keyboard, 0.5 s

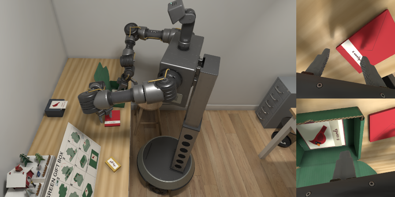R -168 1039 1101, -41 91 -2, 6 0 -100, 0. L -239 1110 884, 3 100 -4, 72 1 69, 66. Base. Camera 1976, 4 71 70, 100 -5 0

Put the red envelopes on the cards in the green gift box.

R> a46 f54 s68 l5 L> d33 r8 s34 e36
